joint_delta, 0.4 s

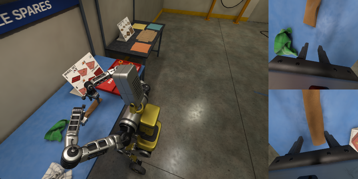R joints 104 18 -97 84 -77 89 -25, 472 -45 74, 1 -1 -100, 100 0 1, 73. L joints 135 48 -125 118 -78 70 -29, 431 202 108, 28 -1 -96, -96 0 -28, 33. Torso joints 311. Base. Camera -131 475 1005, 25 -63 -74, -93 -37 0

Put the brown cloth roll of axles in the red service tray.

R485426499433495492506500 L471517516328617638305500 T499
